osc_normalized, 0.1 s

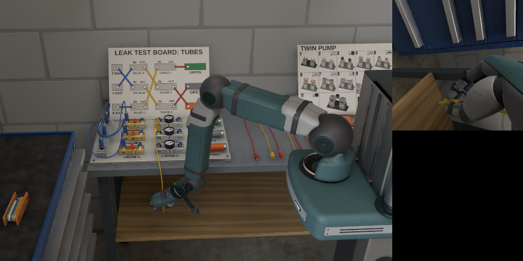R 513 -322 647, 0 -56 -83, 100 7 -5, 5, tips 15 36 124, 23 54 125, 6 57 125. Base. Camera 478 1038 1797, -5 -85 -52, -100 6 0

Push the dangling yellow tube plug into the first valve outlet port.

[0.004, 0.036, 0.062, 0.001, 0.000, 0.015, 1.00, 0.000, 0.000, 0.000, 0.000, 0.000, 0.000, 0.000, 0.000, 0.000, 0.000, 0.000, 0.000]
